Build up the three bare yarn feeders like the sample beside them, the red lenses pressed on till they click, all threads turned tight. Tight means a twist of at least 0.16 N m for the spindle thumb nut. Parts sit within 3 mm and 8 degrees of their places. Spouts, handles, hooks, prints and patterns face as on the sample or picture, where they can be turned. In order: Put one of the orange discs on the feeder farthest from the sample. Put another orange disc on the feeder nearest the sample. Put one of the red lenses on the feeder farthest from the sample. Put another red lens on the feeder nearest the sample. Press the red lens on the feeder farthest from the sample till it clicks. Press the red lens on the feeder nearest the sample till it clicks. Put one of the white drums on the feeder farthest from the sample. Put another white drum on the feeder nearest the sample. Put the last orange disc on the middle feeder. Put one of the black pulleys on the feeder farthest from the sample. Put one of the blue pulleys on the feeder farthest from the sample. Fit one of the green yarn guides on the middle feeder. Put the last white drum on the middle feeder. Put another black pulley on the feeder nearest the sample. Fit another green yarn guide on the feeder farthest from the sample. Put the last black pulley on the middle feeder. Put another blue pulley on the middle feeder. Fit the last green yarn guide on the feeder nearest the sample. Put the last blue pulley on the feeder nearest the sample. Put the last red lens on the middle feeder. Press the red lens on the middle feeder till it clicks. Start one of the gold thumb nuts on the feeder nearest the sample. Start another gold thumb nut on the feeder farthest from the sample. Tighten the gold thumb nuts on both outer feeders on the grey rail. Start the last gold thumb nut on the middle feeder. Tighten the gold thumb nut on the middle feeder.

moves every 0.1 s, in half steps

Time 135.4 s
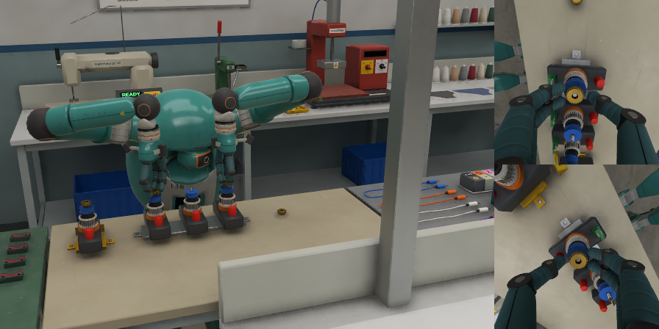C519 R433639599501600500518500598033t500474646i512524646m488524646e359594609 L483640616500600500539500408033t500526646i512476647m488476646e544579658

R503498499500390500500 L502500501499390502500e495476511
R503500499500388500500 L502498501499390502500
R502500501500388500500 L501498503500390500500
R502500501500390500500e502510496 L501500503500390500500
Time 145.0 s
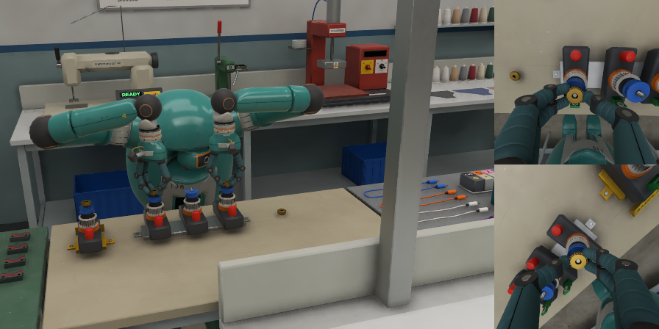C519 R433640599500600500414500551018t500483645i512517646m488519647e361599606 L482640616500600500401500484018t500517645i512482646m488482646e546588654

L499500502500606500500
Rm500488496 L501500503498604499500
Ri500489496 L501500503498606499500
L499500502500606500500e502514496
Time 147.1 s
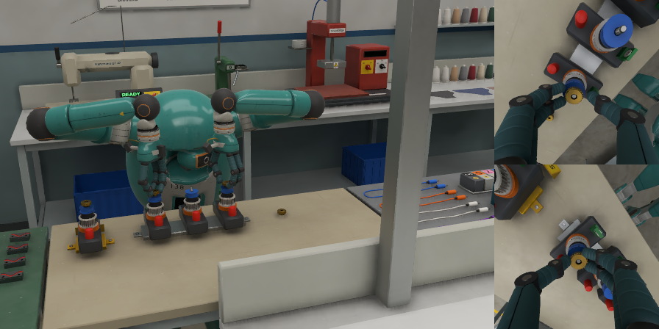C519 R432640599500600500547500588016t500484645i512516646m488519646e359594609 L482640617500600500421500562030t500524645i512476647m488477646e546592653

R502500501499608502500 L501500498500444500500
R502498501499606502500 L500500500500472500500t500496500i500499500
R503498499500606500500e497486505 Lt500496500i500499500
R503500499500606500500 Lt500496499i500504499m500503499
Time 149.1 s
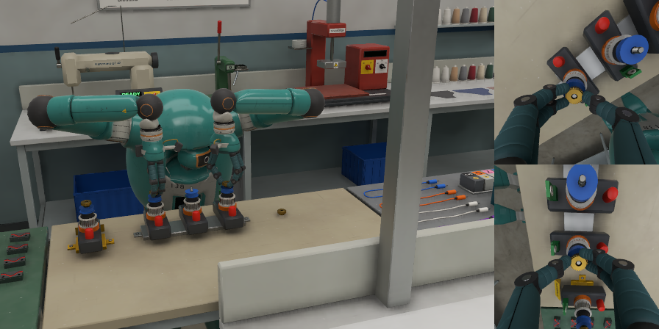C519 R434640601500600500537500407015t500484645i512512645m488520647e360586611 L482640617500600500410500544017t500516644i512482646m488482645e546591653

L502500501500566500500
L502500501500582500500
Rt500529484i500485493m500472487 L500500500500582500500
L497500496500568500500i500526489m500514495
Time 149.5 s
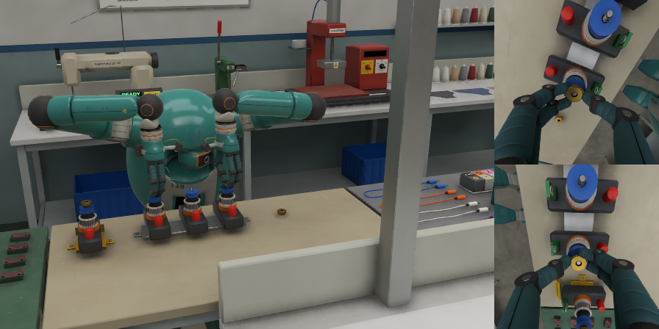C519 R434640601500600500537500407015t500484645i512512645m488520647e360586611 L483640617500600500447500585016t500516644i512480647m488486644e547594653

L497500496500550500500
L493498497500528500500
Li500528487m500509496
hold
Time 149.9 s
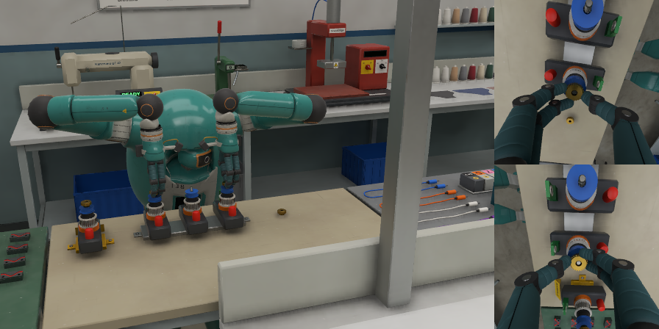C519 R434640601499600500537500407015t500484645i512512645m488520647e359586611 L483640618501600500462500592014t500515644i512479647m488489644e547596653

hold
L489498495499498502500t500486494i500516495m500504498
L489498495499494502500t500501500i500501500m500501500
Lt500502500i500499500m500499500
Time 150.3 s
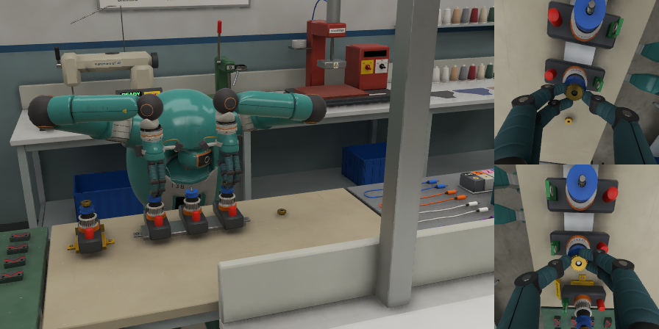C519 R434640601499600500536500407015t500484645i512512645m488520647e359586611 L483640617500600500459500591017t500517644i512478647m488487644e547596653

L491500496500492500500t500502500i500497500m500498500e496490500
Re498494504 L491500496500470500500t500502500i500496500m500497500
L491498496499444502500t500505500i500496500m500494500
L493498497499428502500t500507500i500499500m500492501
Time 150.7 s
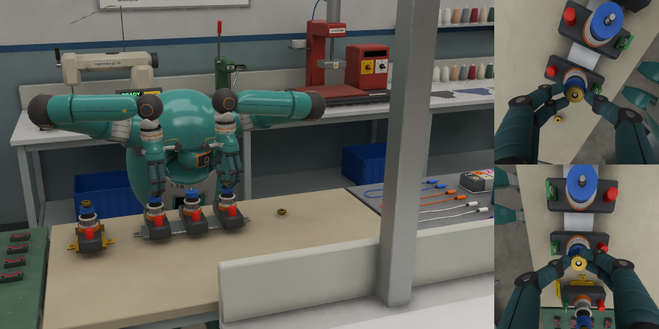C519 R434640601500600500537500407015t500484645i512512645m488520647e359585611 L482640617500600500434500575027t500521645i512474647m488481645e546594653

L495500497500422500500t500503501i500505500m500496502
L496500498500434500500m500497502
L499500497500452500500t500493499i500505499m500504500
L499500497500476500500t500497500i500504500m500503500
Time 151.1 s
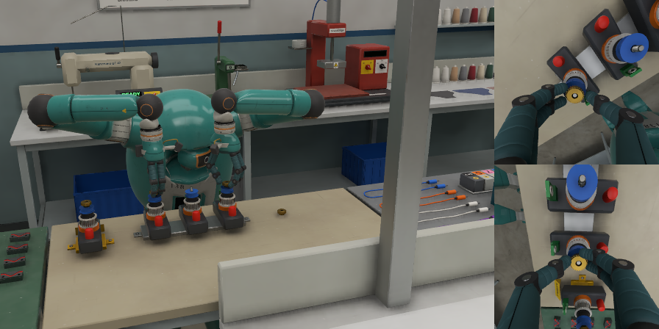C519 R434640601500600500537500407015t500484645i512512645m488520647e360585611 L482640617500600500408500540025t500521645i512479647m488479647e546592653

L498500499t500495500i500506500m500506500
Rm500471486 Lt500497501i500505500m500505500
L498500499500500500500t500496501i500500499m500505500
L498500499500506500500t500495498i500506498m500504498
L499500502500532500500t500485493i500514495m500512495e500500500
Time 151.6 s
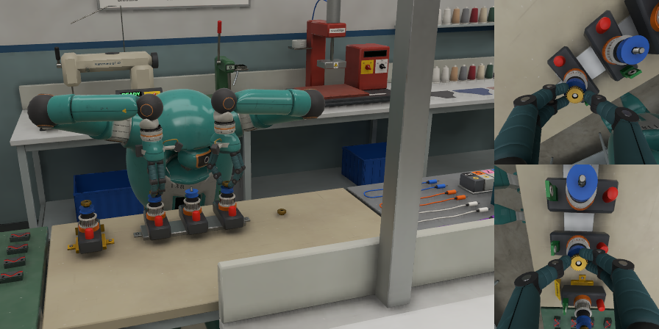C519 R434640601500600500537500407015t500484645i512512645m488520647e360585611 L482640617500600500409500541021t500519646i512481647m488482647e546592653

L499500502500558500500t500479490i500519493m500517493
L499500502500572500500t500480490i500519493
L500500500500572500500t500477488i500522491m500517493
L496500498500560500500t500475487i500525490m500517493
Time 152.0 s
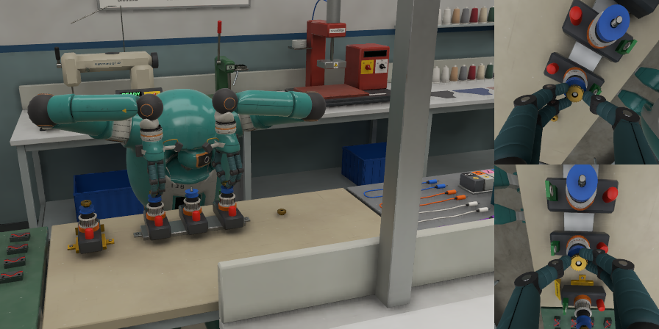C519 R434640601500600500537500407015t500484645i512512645m488520647e360585611 L483640617500600500438500579016t500517645i512481647m488486645e547594653

Ri500486494 L495498497500544500500t500472485i500527488m500517492
L493498497500526500500i500528488m500515493
Li500529487m500513494
Lm500512495
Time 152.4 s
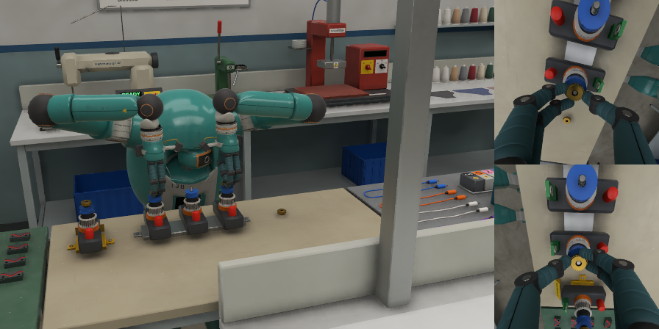C519 R434640601499600500537500407015t500484645i512512646m488520647e359585611 L483640617501600500455500590014t500516644i512480647m488490644e547595653

L491498496499500502500
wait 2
L491498496499496502500t500486494i500516495m500506498
L491498496499494502500t500501500i500501500m500501500
L491498496500494500500t500501500i500499500m500499500
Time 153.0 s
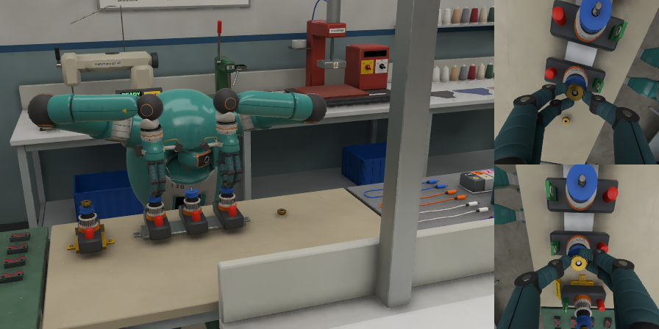C519 R434640601500600500537500407015t500484645i512512646m488520647e359585611 L483640617500600500453500588016t500517644i512479647m488489645e547595653

L491496496500494500500t500502500i500498500m500498500
L496480498t500503499i500496499m500497499e499480506
L505464503499496502500t500507500i500493499m500489500e506474514
L530470512500486500500t500508500i500495499m500487500e525486526
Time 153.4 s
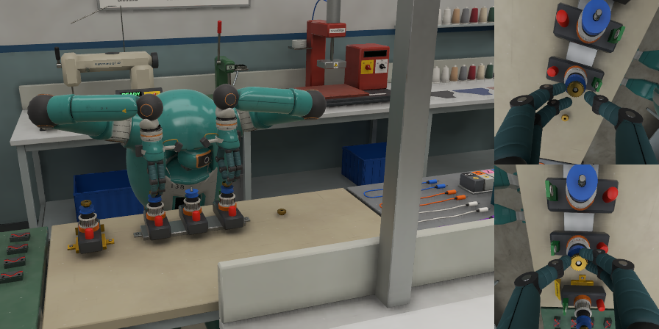C519 R434640601500600500537500407015t500484645i512512646m488520647e359585611 L484636618500600500451500587024t500521644i512476647m488485645e547592654

L554492517500474500500t500506501i500498500m500489501e543500536
L566516520500468500500e552508545
L569534522500464500500i500501500m500498501e555514551
L568544524500462500500e555518556
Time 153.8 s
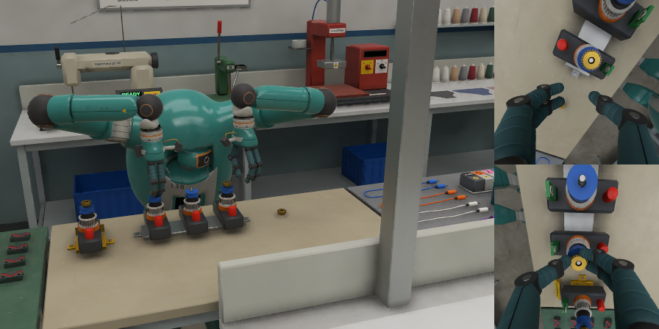C519 R434640601500600500537500407015t500484645i512512646m488520647e359585611 L497639622500600500432500573036t500527645i512473647m488474646e558594663

L567544523500464500500
L567544523502464501500
L567542521500464500500
L567544521501464498500
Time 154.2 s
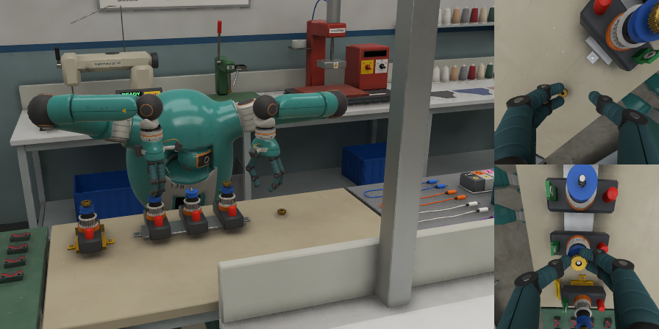C519 R434640601500600500537500407015t500484645i512512646m488520647e359585611 L512648627499600500414500552036t500527645i512473646m488474647e568598676

L563544521501464498500
L546540515500470500500
L527534509500480500500
L512520503501490498500
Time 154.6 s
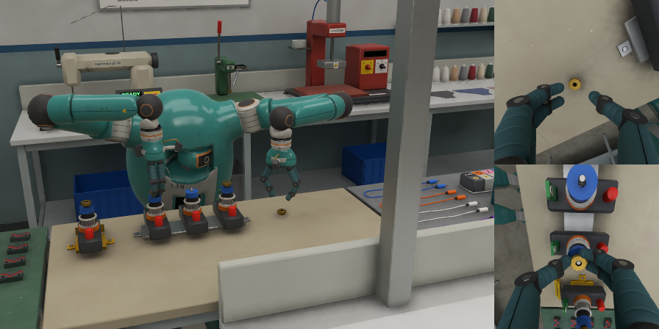C519 R434640601500600500537500407015t500484645i512512646m488520647e359585611 L523657631500600500405500532036t500527645i512473646m488474647e574601685

hold
Ri500487494m500470485 L498500499500500500500
hold
Rt500522489i500490496m500477490 L498504499
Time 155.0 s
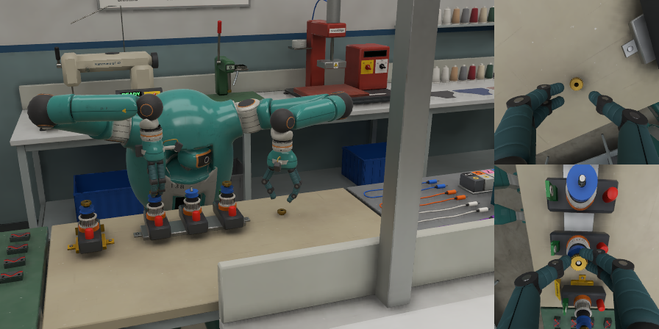C519 R434640601500600500537500407015t500484645i512512646m488520646e359585611 L523658631500600500405500530036t500527645i512473646m488474647e574601686

R495500493499498502500t500508497i500496499m500492498 L498520499
R495500493499494502500t500499500i500501500m500501500 L498536499
R494500495500494500500t500498500i500502500m500502500 L498542499e498508495
R494496495500496500500t500498500i500503500m500504500 L496542498
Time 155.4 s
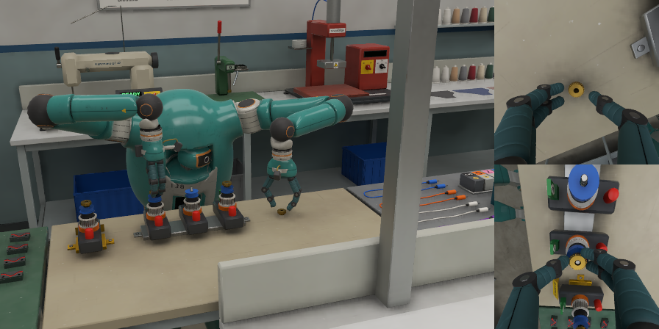C519 R433640600500600500540500408021t500480645i512515646m488522647e359585611 L523666631500600500405500530036t500527645i512473646m488474647e574603685

R491482496t500497500i500504500m500504500 L496528498
R486464498499496502500t500497500i500507500 L500518500t500496500i500504500m500504500
R476456499500486500500t500489500i500515499m500509500 Lt500489500i500512500m500512500
R462460500500474500500t500491500i500512500m500506500 L500504500t500489500
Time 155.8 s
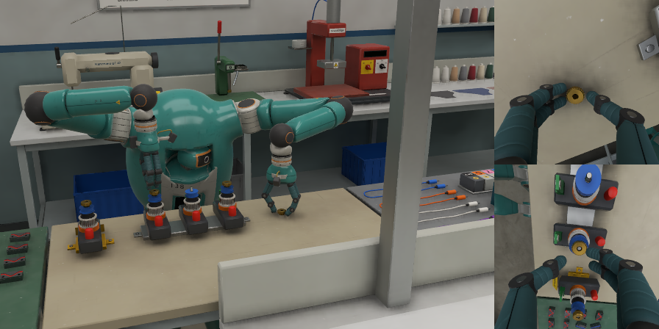C519 R429632600500600500547500412036t500474646i512525646m488528647e357584613 L523669631500600500405500530024t500521645i512479647m488480647e574604685

R452470499500468500500m500504500 Lt500498499i500502499m500502499
R445482498500468500500 L500500500t500494497i500504498m500505498
R442492496500468500500t500499500 Lt500487494i500508496m500509496
R441498498500466500500 Lt500485494i500511496m500512496
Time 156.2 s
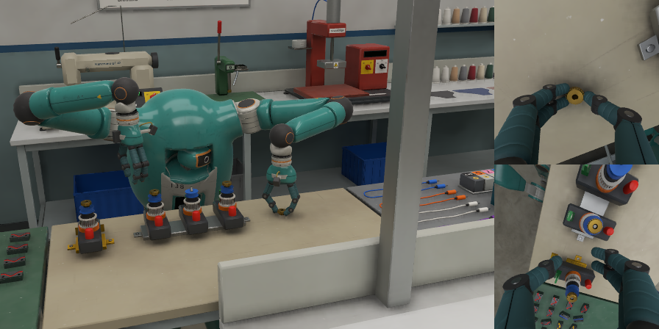C519 R417628599500600500567500426043t500469645i512530646m488530647e348585618 L523669631500600500405500530019t500518644i512482646m488482646e574604685

R438500499500466500500
R443500499500468500500 L500496500t500487496i500511497m500512496
R450500498499472502500 L500474500
R463500498499480502500 L500450500
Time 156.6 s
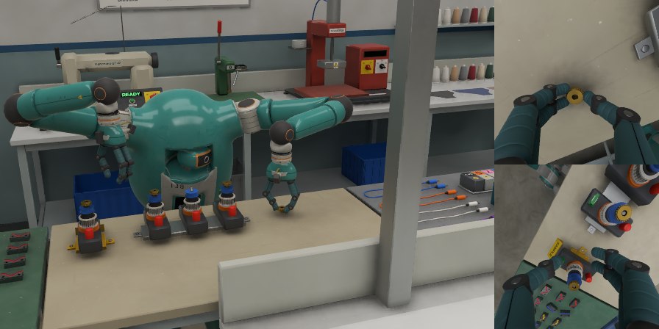C519 R405629599500600499582500443044t500469645i512530646m488530647e338587624 L523665631500600500405500530018t500518645i512482646m488482646e574604685

R480500499502488501500 L500434500500498500500
R494500499 L498428499500492500500
R500500500500500500500 L492436498500480500500
R500500500 L485444495500470500500
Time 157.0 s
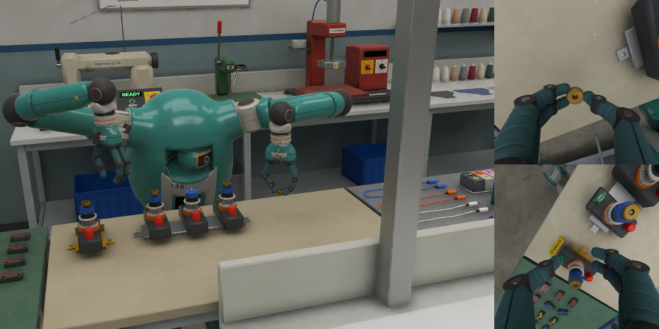C519 R404629599500600500584500446044t500469645i512530646m488530647e336588625 L522653630500600500403500523018t500518645i512482646m488482646e573599685

L477454493500464500500
L469458490500462500500e483476476
Re501494503 L464462487502462501500
L460468485502464501500
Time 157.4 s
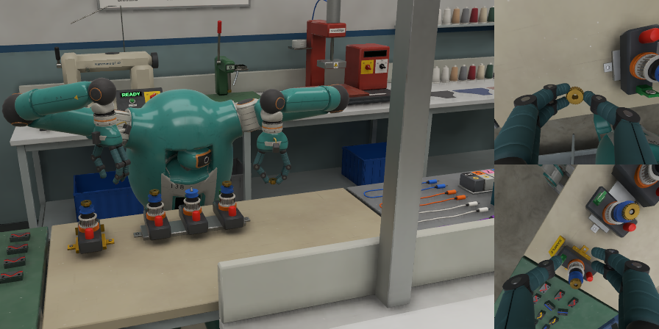C519 R404628599500600500584500445044t500469645i512530646m488530647e336588626 L515642628500600500400500492018t500518645i512482646m488482646e569594680

L457474484500464500500
L453480482500462500500
L451480483499462502500
L452484484499464502500
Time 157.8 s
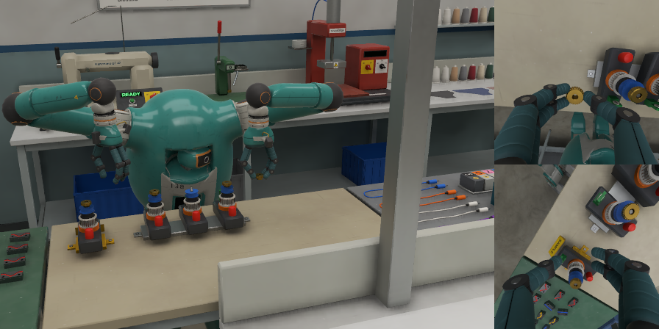C519 R404629599500600500584500445044t500469645i512530646m488530647e336587626 L506638625500600500405500467018t500518645i512482646m488482646e563591671

L452486484500464500500
L451488483500462500500
L449488482500462500500
L451490483499462502500
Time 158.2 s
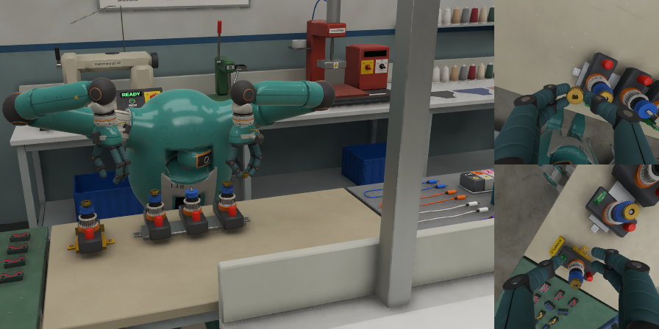C519 R404629599500600500584500445044t500469645i512530646m488530647e336587626 L494635621500600500420500439018t500518645i512482646m488482646e555588663

L451490483499464502500
L451488481500464500500e459478474
L451488483500462500500
L449488482500462500500
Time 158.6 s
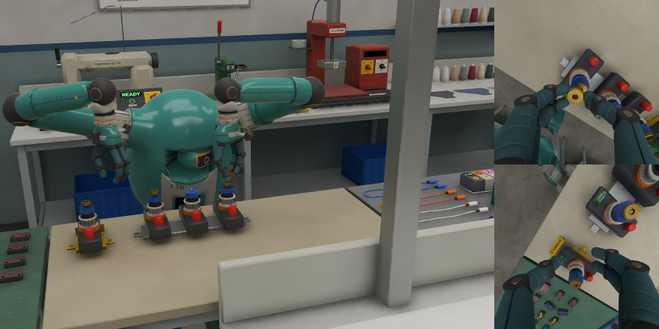C519 R404629599500600500584500445044t500469645i512530646m488530647e336587626 L484633617500600500438500422018t500518645i512482646m488482646e547584657

L451488483500464500500
L451488483499464502500
L451488483499462502500
L451490483500462500500
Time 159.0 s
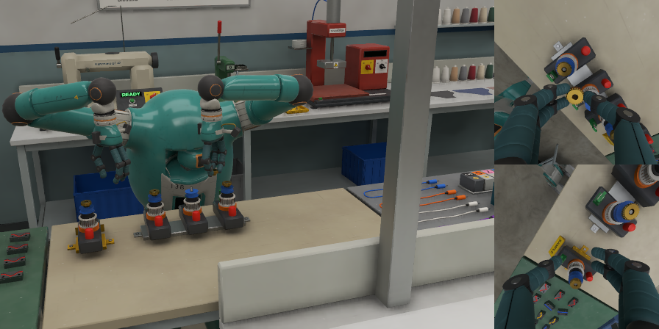C519 R404628599500600500584500445044t500469645i512530646m488530647e336587626 L472630613500600500466500406018t500518645i512482646m488482646e537581652

L451490483500464500500
L451492481499464502500
L453504482499464502500
L456514485500464500500
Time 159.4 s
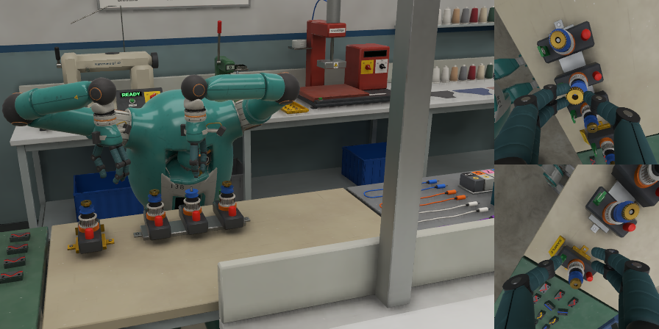C519 R404629599500600500584500445044t500469645i512530646m488530647e336587626 L461630609500600500493500400018t500518645i512482646m488482646e526579648

L469526490500466500500
L483530494498472499500
L495522497498484499500
hold
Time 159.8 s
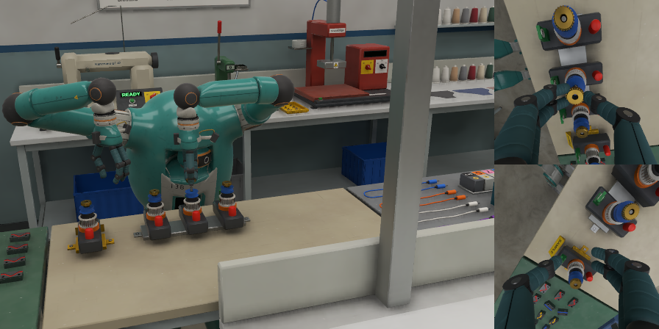C519 R404629599500600500584500445044t500469645i512530646m488530647e336587626 L458635608500600500510500401018t500518645i512482646m488482646e522580646

hold
hold
L498504499
L498508499
L500510500
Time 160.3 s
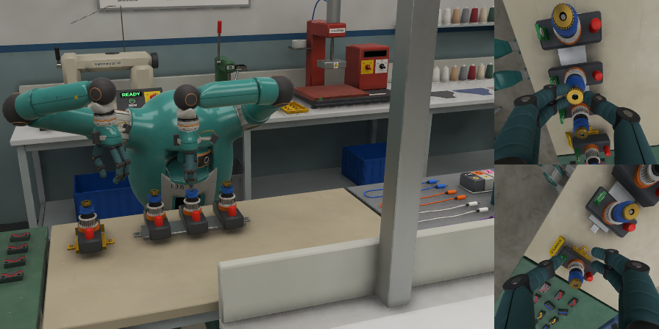C519 R404629599500600500584500445044t500469645i512530646m488530647e336587626 L458636608500600499510499401018t500518645i512482646m488482646e522580646

L500510500
L500508500
L499508502502500501500
L499510502
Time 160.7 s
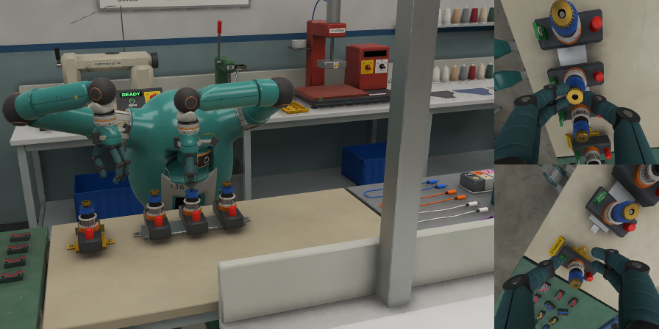C519 R404629599500600500584500445044t500469645i512530646m488530647e336587626 L458638608500600500510500401018t500518645i512482646m488482646e522581645

L500510500
L500508500
L500506500
hold
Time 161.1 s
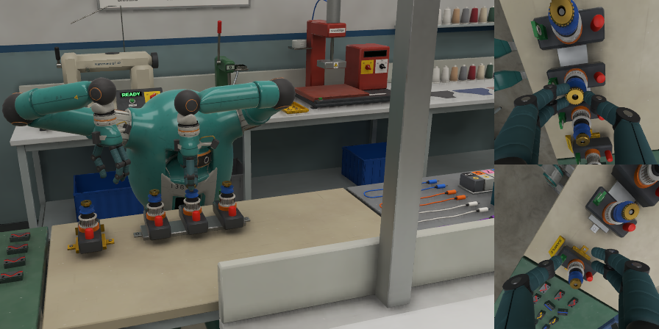C519 R404628599500600500584500445044t500469645i512530646m488530647e336587626 L458639608500600500510500401018t500518645i512482646m488482646e523582645

L500502500500508500500
L498502499500544500500e500500500
L498502499500582500500
L497502501498602499500
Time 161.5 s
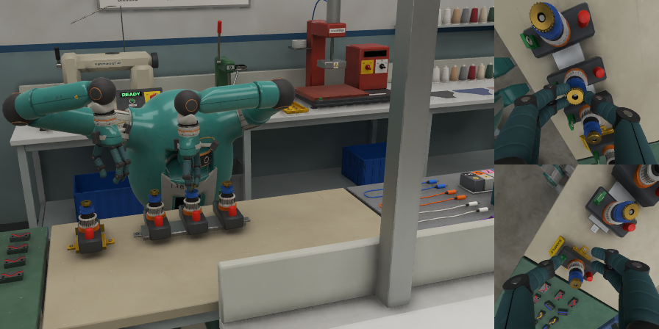C519 R404628599500600500584500445044t500469645i512530646m488530647e336587626 L457639608500600500479500402018t500518645i512482646m488482646e523583645

L497502501498606499500
L497502501501604498500
L497502501501604498500
L499502502500604500500
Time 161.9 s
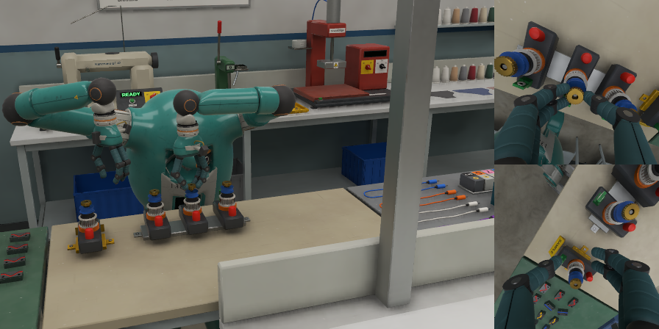C519 R404629599500600500584500445044t500469645i512530646m488530647e336587626 L457639608500600500416500446018t500518645i512482646m488482646e523587643

L498500504500606500500
L498500504500604500500
L500502504500604500500
L500500504500604500500e500512496
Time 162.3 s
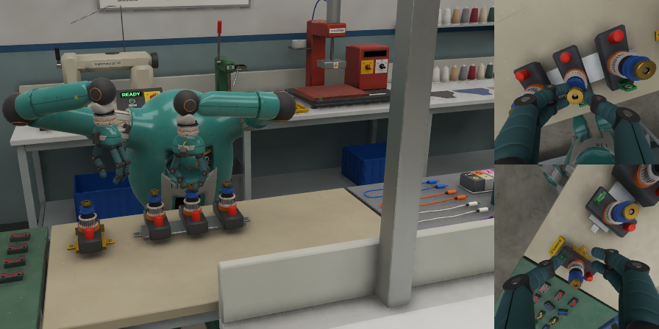C519 R404629599500600500584500445044t500469645i512530646m488530647e336587626 L457639609500600500403500523018t500518645i512482646m488482646e523592642

L501500503500604500500
L501500503498604499500
L503500504498606499500
L503500504501606498500
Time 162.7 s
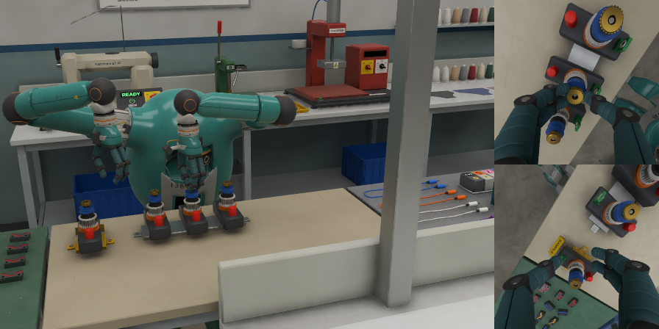C519 R404629599500600500584500445044t500469645i512530646m488530647e336587626 L457639609500600499447500585018t500518645i512482646m488482646e524595641

L503500504501606498500
Re499500502 L504500502500604500500e503494504
L504498502500604500500e505482507
L504498502501604498500
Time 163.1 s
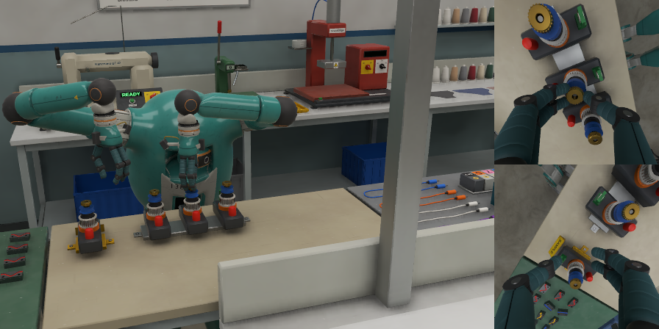C519 R404629599500600500584500445044t500469645i512530646m488530647e336587626 L457639609500600500524500597018t500517645i512482646m488482646e524594641

L502498501501602498500t500490496i500508498m500508498
L503500499500584500500t500497499i500503499m500503499
L502500501500560500500t500501500i500499500m500499500
L502500501500532500500t500502500i500498500m500498500
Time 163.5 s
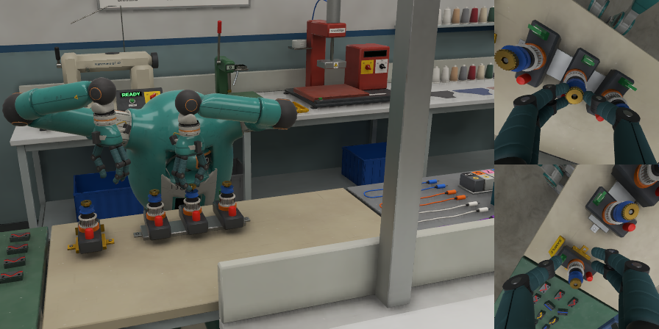C519 R404628599500600500584500445044t500469645i512530646m488530647e336587626 L458639609500600500576500565021t500518645i512480647m488480647e524597640

Lt500504500i500497500m500498500
Lt500504500i500496500m500497500
Lt500505500i500496499m500496499
Li500498500m500496500
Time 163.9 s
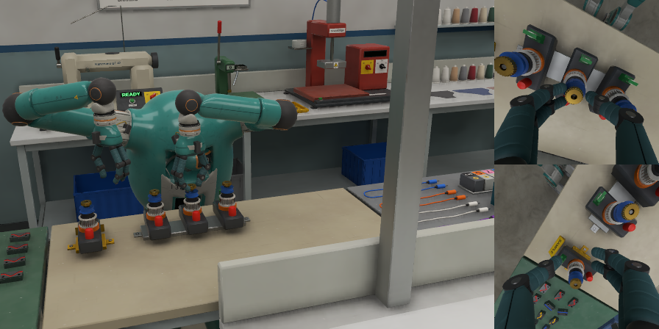C519 R404629599500600500584500445044t500469645i512530646m488530647e336587626 L458639609500600500579500561027t500522645i512477647m488478647e524597640

L500500500500492500500t500503500i500499500m500498500
L498500499500454500500
L497498501500412500500
L497498501500394500500e498482504
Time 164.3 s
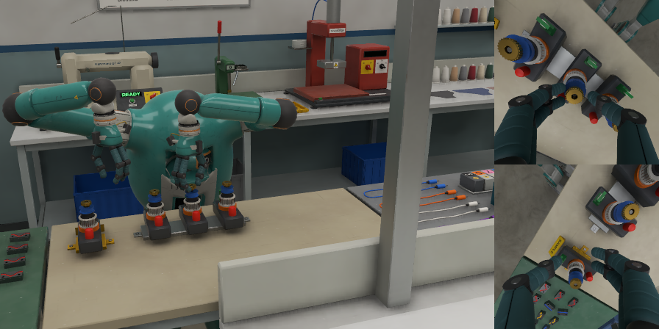C519 R404629599500600500584500445044t500469645i512530646m488530647e336587626 L458639609500600500562500578033t500525645i512476646m488475646e524596641

L497500501500390500500
L497500501500390500500
L498502499500388500500e501480507
L499498497499390502500
